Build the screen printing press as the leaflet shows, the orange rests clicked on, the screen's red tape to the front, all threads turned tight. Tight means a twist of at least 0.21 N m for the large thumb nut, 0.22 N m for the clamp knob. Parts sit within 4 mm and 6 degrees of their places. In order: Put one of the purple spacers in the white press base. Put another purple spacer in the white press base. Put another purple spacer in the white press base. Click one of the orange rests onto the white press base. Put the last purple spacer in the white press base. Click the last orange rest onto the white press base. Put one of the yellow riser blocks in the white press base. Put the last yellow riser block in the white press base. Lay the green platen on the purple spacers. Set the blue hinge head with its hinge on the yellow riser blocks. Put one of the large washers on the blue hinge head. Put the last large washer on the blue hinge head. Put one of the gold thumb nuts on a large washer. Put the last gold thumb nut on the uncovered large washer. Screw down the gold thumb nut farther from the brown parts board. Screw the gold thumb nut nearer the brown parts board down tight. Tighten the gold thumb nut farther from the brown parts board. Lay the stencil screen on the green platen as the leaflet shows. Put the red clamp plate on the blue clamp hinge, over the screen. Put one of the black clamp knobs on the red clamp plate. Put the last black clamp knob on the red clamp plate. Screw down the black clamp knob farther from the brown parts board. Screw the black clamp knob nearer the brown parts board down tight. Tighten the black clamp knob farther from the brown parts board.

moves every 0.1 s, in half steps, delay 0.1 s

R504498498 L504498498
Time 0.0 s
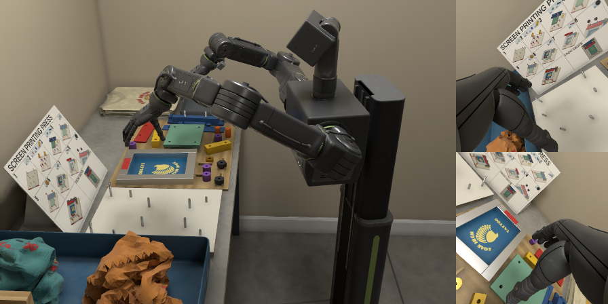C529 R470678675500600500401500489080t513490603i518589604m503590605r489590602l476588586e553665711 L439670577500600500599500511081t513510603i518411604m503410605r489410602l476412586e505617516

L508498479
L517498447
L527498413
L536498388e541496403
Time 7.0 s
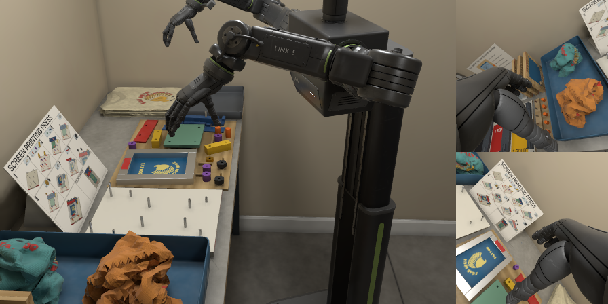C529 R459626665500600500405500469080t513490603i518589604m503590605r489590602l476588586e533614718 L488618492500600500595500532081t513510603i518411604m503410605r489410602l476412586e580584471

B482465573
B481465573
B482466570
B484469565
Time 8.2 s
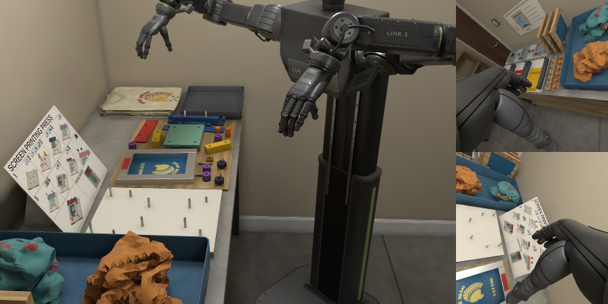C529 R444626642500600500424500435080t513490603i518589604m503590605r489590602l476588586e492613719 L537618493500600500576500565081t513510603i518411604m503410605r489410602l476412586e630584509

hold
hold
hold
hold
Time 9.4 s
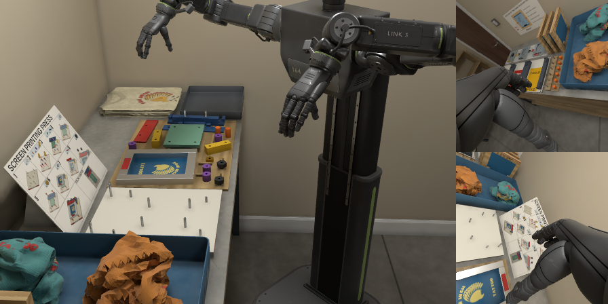C529 R444626642500600500424500435080t513490603i518589604m503590605r489589602l476587586e492614719 L537618494500600500576500565081t513510603i518411604m503410605r489410602l476412586e630584509

Ri502500500m502500500r501448478l504459500
Rr502454460l506448478
Rr500476459l504464462
Rr501494478l502487468
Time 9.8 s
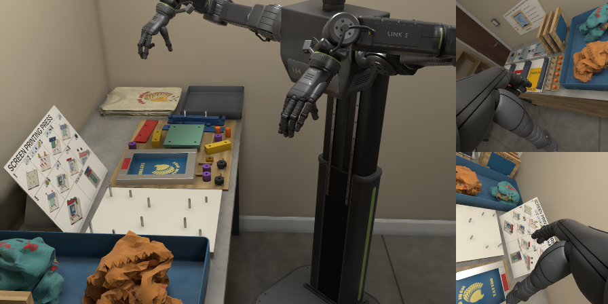C529 R444626642500600500424500435080t513490603i520589604m505590605r491534566l482533567e492614719 L537618493500600500576500565081t513510603i518411604m503410605r489410602l476412586e630584509

Rr501499493l500500485
Rr501500498l500500494
R497512508500502500500t500505501i500492501m500495500r500501497l500500497
R487538520500508500500t500510501i500487501m500489500
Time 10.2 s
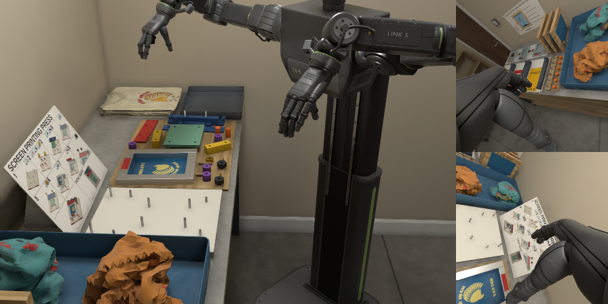C529 R444627643500600500424500435080t513491604i520586605m505588605r492534557l482532551e492614719 L537618493500600500576500565081t513510603i518411604m503410605r489410602l476412586e630584509

R475570536500516500500t500511501i500487500m500488500r500500498e526536514
R462598552500524500500t500511500i500496500m500488500e534546517
R455618559500526500500t500505500i500496500m500495500e540556519
R452628564500528500500t500504500m500496500e539556513
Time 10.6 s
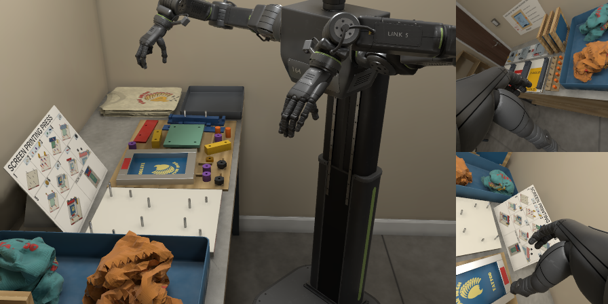C529 R439639649501600500418501443059t513503605i520576605m505575605r492534556l482532551e496618721 L537618493500600500576500565081t513510603i518411604m503410605r489410602l476412586e630584509

R452630564501528503500t500511500i500492500m500495499r500500499l500501499e536560506
R452630564501530503500t500502500i500499500m500499500r499500500
R452630564501530503500r499500500e526550500
R451630566502530501500r500500501e516546494
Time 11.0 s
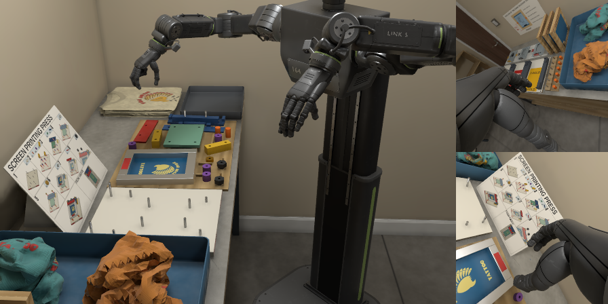C529 R429665661500600500409500460051t513508605i520571605m505572605r491534555l482533550e503630723 L537618493500600500576500565081t513510603i518411604m503410605r489410602l476412586e630584509

R451630566502530501500r501500500e507534493
R451630566502530501500e496522491
R451630566501530503500e487516487
R450630568501530503500e478520479
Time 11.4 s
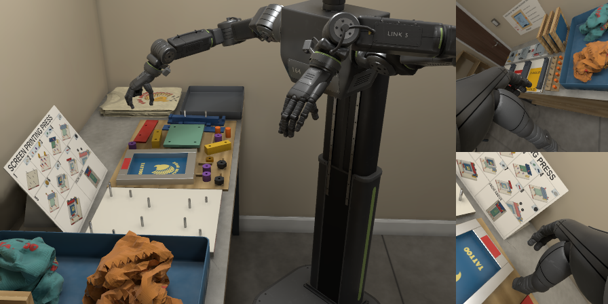C529 R420688672501600500403501476053t513506604i520572605m505573605r492534555l482533550e503635721 L537618493500600500576500565081t513510603i518411604m503410605r489410602l476412586e630584509

R450630568501530503500e473528471
R450628568501530503500e471544460
R452622564501528503500e473560450
R455612559502526501500
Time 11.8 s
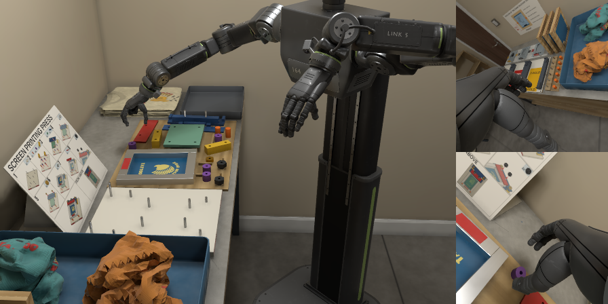C529 R411710683500600500400500494053t513506604i520572605m505573605r492534555l482533550e499641715 L537618494500600500576500565081t513510603i518411604m503410605r489410602l476412586e630584509

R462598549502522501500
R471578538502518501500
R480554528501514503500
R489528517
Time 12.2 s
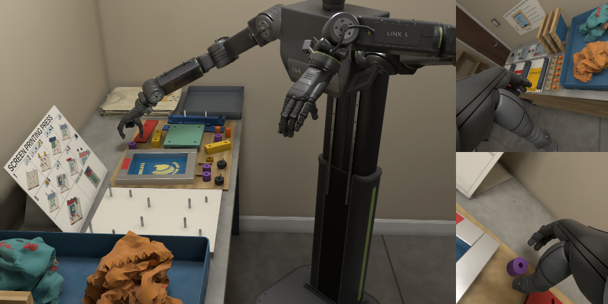C529 R405725691501600500400501505053t513506604i520572605m505573605r492534555l482533550e495651706 L537618493500600500576500565081t513510603i518411604m503410605r489410602l476412586e630584509

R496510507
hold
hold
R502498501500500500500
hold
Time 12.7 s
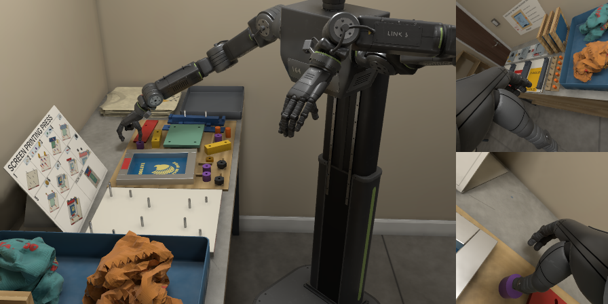C529 R404727691500600500400500507053t513506604i520572605m505573605r492534555l482533550e495652704 L537618494500600500576500565081t513510603i518411604m503410605r489410602l476412586e630584509

hold
R519498503500518500500
R536498506500534500500
R547498508500542500500
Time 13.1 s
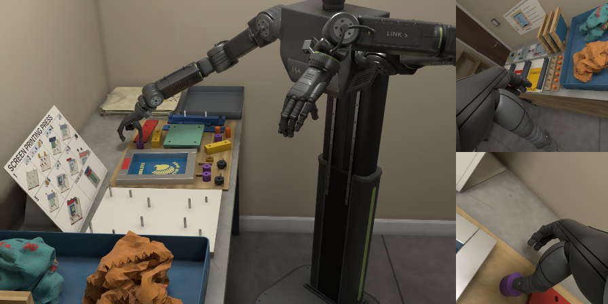C529 R407727692500600500401500515053t513506604i520572605m505573605r492534555l482533550e497653706 L537618493500600500576500565081t513510603i518411604m503410605r489410602l476412586e630584509

R541496510500538500500
R529496507500526500500
hold
hold
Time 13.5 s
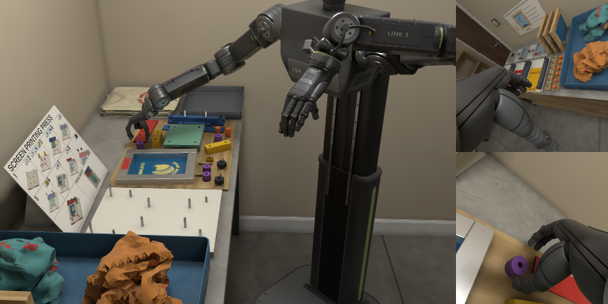C529 R412727693500600500405500532053t513506604i520572605m505573605r492534555l482533550e502656707 L537618493500600500576500565081t513510603i518411604m503410605r489410602l476412586e630584509

hold
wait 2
R502498501
R502502501t500503500i500497500m500497500
R501516498502500501500t500505500i500495500m500495500
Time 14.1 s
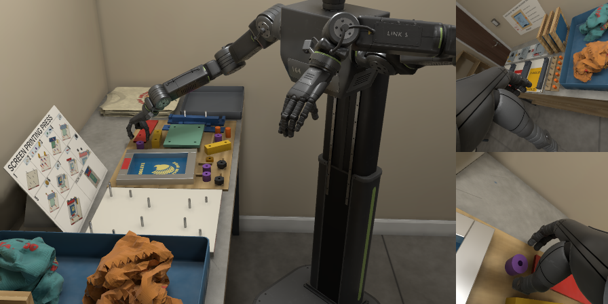C529 R412727693500600500405500533053t513506604i520572605m505573605r492534555l482533550e502656707 L537618494500600500576500565081t513510603i518411604m503410605r489410602l476412586e630584509

R501530498t500505500m500495500
R501536498t500505500i500495500m500495500
R503532499t500504500i500495500m500495500
R503520499t500504500i500495500m500495500
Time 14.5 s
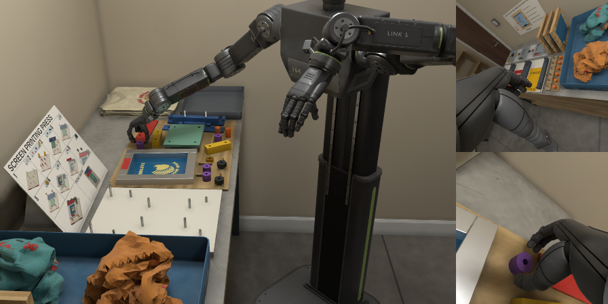C529 R412732693500600500405500533041t513512605i520566605m505567605r492534555l482533550e501659704 L537618493500600500576500565081t513510603i518411604m503410605r489410602l476412586e630584509

Rt500504500i500495500m500495500
Rt500504500i500495500m500495500
Rt500504500i500495500m500495500
Rt500504500i500495500m500495500
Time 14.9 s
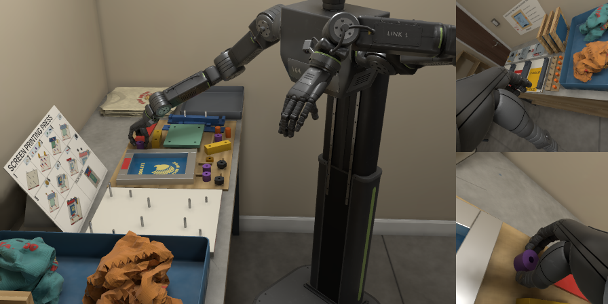C529 R412734693500600500405500533032t513516605i520560605m505561605r492534555l482533550e501659703 L537618493500600500576500565081t513510603i518411604m503410605r489410602l476412586e630584509

Rt500504500i500495500m500495500
Rt500505500i500495500m500495500
Rt500503499i500498499m500498499
Rt501512497i499495498m500496498r500500498l501500499
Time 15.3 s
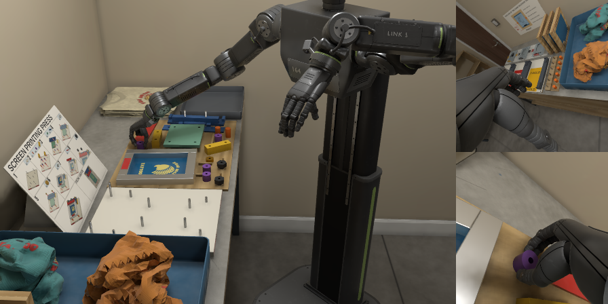C529 R412734693500600501405500533024t513519605i520555606m505556606r492534555l482533550e501659703 L537618493500600500576500565081t513510603i518411604m503410605r489410602l476412586e630584509

Rt501520494i499492497m500492496l501500498
Rt502522493i499490497m500491496r500500497
Rt502521494i499489497m500490496l500500498
Rr500500498l500500498
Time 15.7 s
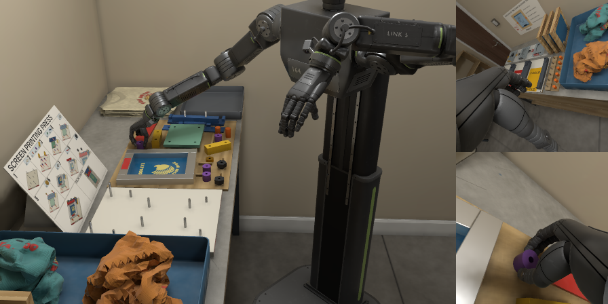C529 R412734693500600501405500533022t513521604i520555605m505555605r492534553l482533548e501659703 L537618493500600500576500565081t513510603i518411604m503410605r489410602l476412586e630584509

Rr500500498
Rr500500498l500500498
hold
R503498502r500500498l500501498
hold
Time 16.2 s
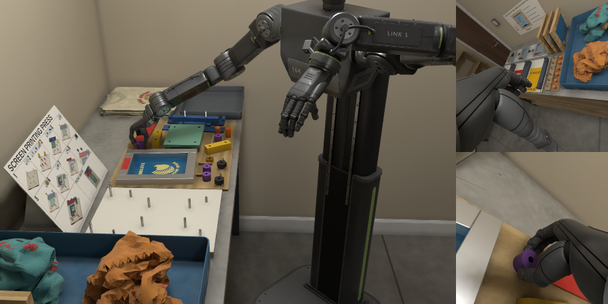C529 R412734693500600501405500533022t513521604i520555605m506555605r492533549l482534544e501659703 L537618493500600500576500565081t513510603i518411604m503410605r489410602l476412586e630584509

hold
Rr499501499l500501499
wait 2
R504464498
R505432489t503521494r500501499
R512410455500498500500
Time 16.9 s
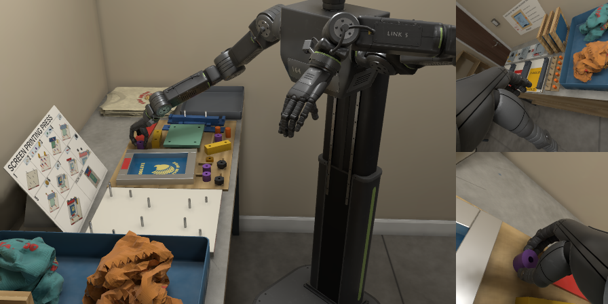C529 R412731693500600501405500533022t513521604i520555605m506555605r491534548l482535543e502657706 L537618493500600500576500565081t513510603i518411604m503410605r489410602l476412586e630584509

R521414419500494500500e501478524
R527438382500490500500
R531468361498490499500
R535488349498490499500
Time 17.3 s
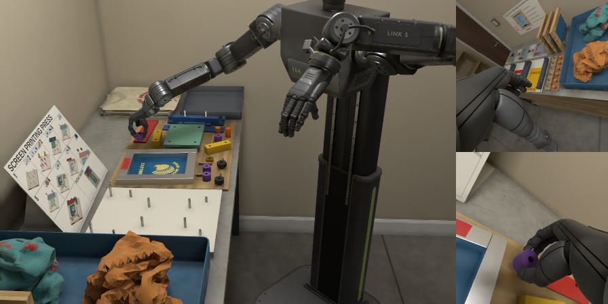C529 R415718678500600501404499529022t513521604i520555605m506555605r492535547l482535543e502656707 L537618494500600500576500565081t513510603i518411604m503410605r489410602l476412586e630584509

R534496346498488499500
R537496346500488500500
R536496347499488502500
R536498347497488501500
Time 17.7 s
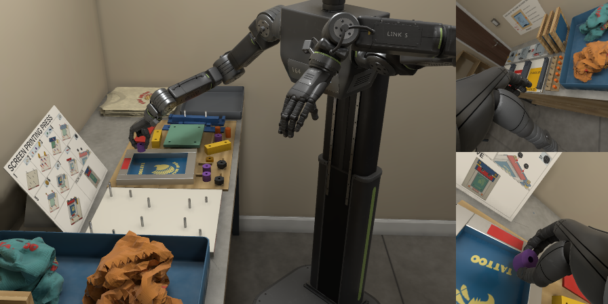C529 R420717655500600501403500524022t513521604i520555605m506555605r492535547l482535543e500663699 L537618493500600500576500565081t513510603i518411604m503410605r489410602l476412586e630584509

R534498346498488499500e483538408
R534498346498488499500e482532401
R534498346500490500500e484528395
R535498349497490501500
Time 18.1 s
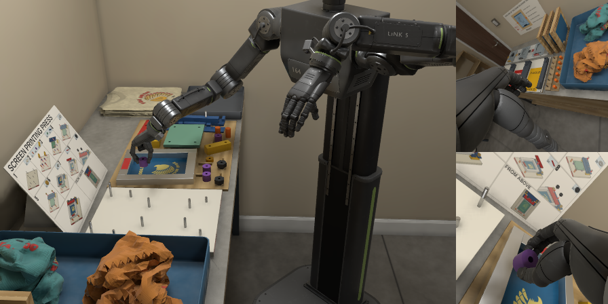C529 R427717625500600501401500517022t513521604i520555605m506555605r492535547l482535543e497671678 L537618493500600500576500565081t513510603i518411604m503410605r489410602l476412586e630584509

R535498352497488501500
R533496362498488499500
R529498376500490500500
R523506404
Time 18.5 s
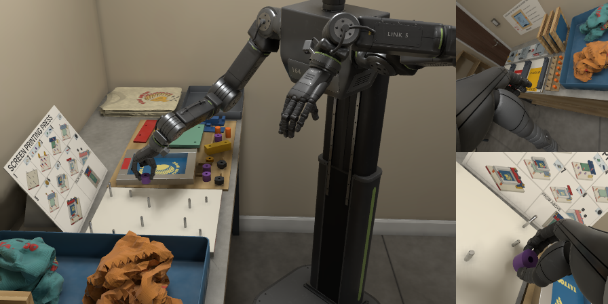C529 R432717599500600500401500510022t513521604i520555605m506555605r492535547l482535543e496674660 L537618493500600500576500565081t513510603i518411604m503410605r489410602l476412586e630584509

R518512431499494502500
R509510463
R504506486
hold
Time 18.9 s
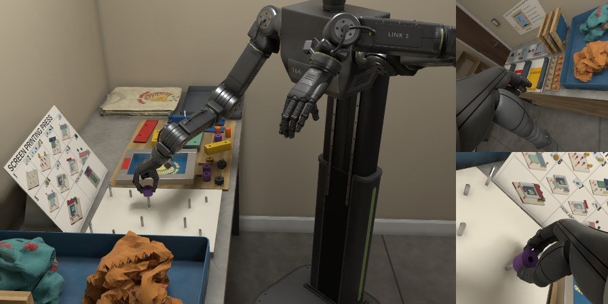C529 R435719588500600501400500507022t513521604i520555605m506555605r492535547l482535543e497674653 L537619493500600500576500565081t513510603i518411604m503410605r489410602l476412586e630584509

R501500503498500499500
hold
hold
R500502504
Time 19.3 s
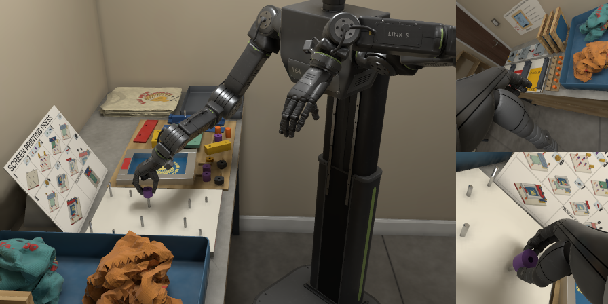C529 R435719587500600500400500507022t513521604i520555605m506555605r492535547l482535543e497674652 L537618493500600500576500565081t513510603i518411604m503410605r489410602l476412586e630584509

R500504507t504521493i498488496m499491497r500501499
R500508507
R500512504
R501522503
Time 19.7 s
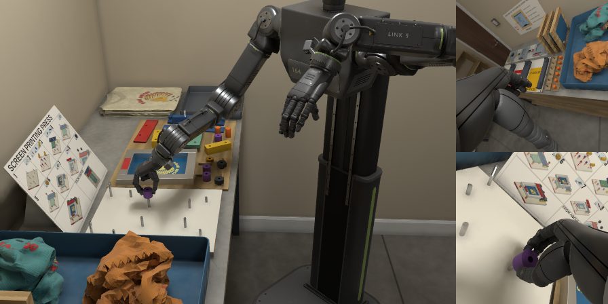C529 R434720588500600500400500507021t515521604i520555605m505555605r492536547l482535543e497674653 L537618493500600500576500565081t513510603i518411604m503410605r489410602l476412586e630584509

R502530501
R502532501t501520493
R501532503
R501532503
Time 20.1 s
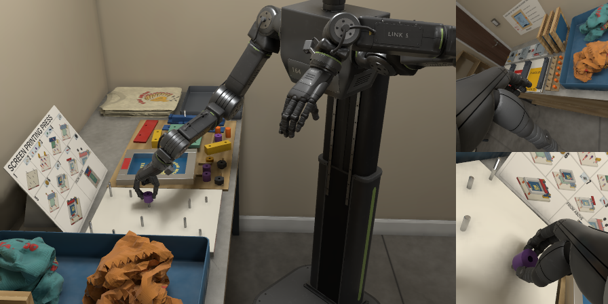C529 R434725588500600500400500507021t515521604i520556605m505555605r492536547l482535543e498675651 L537618493500600500576500565081t513510603i518411604m503410605r489410602l476412586e630584509

R501530503
R502522501
R502510501
hold
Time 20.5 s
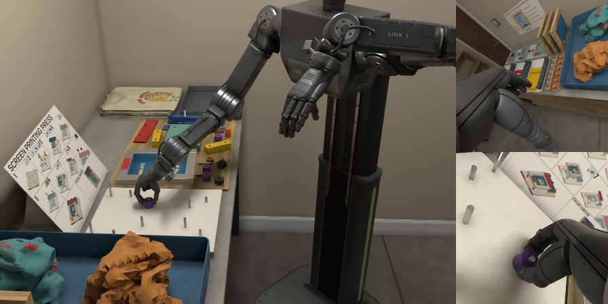C529 R434730588500600500400500507021t515521604i520555605m505554605r492536547l482535543e499675650 L537618493500600500576500565081t513510603i518411604m503410605r489410602l476412586e630584509

Rt500520494
hold
hold
hold
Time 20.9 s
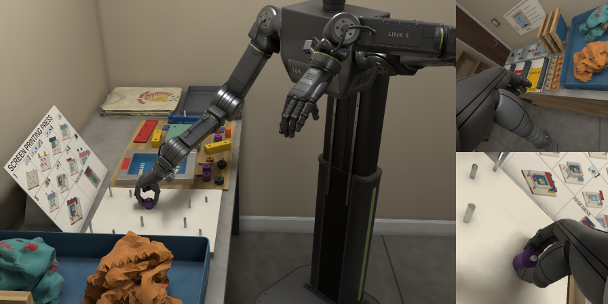C529 R434730588500600500400500507021t514521604i520555605m505555605r492536547l482535543e499675650 L537618493500600500576500565081t513510603i518411604m503410605r489410602l476412586e630584509

hold
R501500503
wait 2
Rt501511498i499494499m500496499
R501498503t500501500i500500501m500499500
Rt500499500i500501500m500501500
R501498503t500499500i500502500m500502500
R501496503t500499499i500502499m500502499
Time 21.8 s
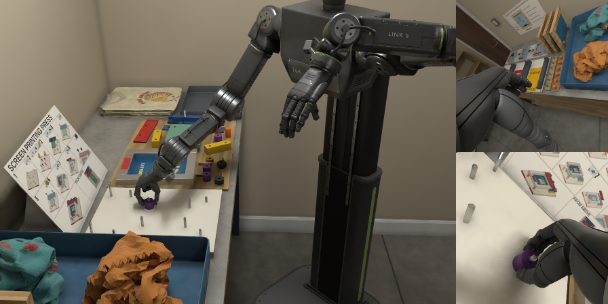C529 R434730588500600500400500507025t513519605i521556606m505556605r492536547l482535543e499675651 L537618493500600500576500565081t513510603i518411604m503410605r489410602l476412586e630584509

R501490503t500498500i500503500m500503500
R503464507t500493500i500508500m500509500r500499503l500499502
R507442512500494500500t500488500i500513500m500514500e488494530
R518442528498470499500i500512500m500512500r500499506l500498505
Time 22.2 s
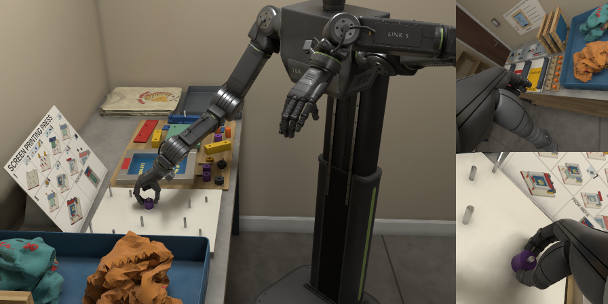C529 R435727588500600500400500507036t513514604i521563606m505563605r492535548l482535544e498675653 L537618493500600500576500565081t513510603i518411604m503410605r489410602l476412586e630584509

R530458543500446500500l500500503
R541478555500428500500i499503500l500500503
R546490562500420500500r500500502
R547496563498418499500
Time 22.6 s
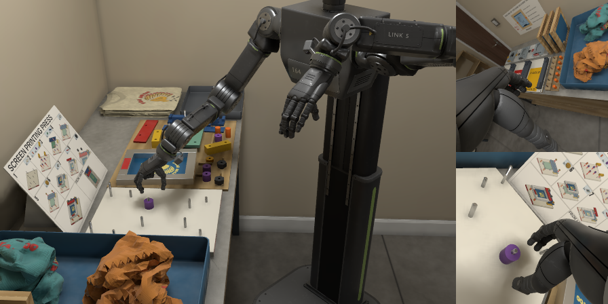C529 R440720595500600500403500476053t513506604i520572606m505572605r492535553l481534548e497673672 L537618493500600500576500565081t513510603i518411604m503410605r489410602l476412586e630584509

R547498563498418499500
R547500563498420499500r500500501l501500501e471424612
R547500563498420499500
R547500563498420499500r500499501
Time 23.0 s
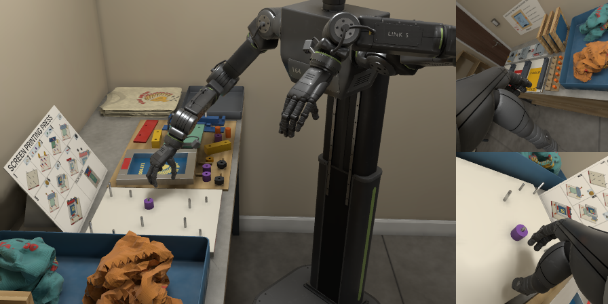C529 R448720605499600500426500433054t513506604i520572606m505572605r492534555l482534549e493661692 L537618493500600500576500565081t513510603i518411604m503410605r489410602l476412586e630584509

R547498563498420499500l500499501
R549498564499420497500
R546498565498420499500
R545498567500420500500
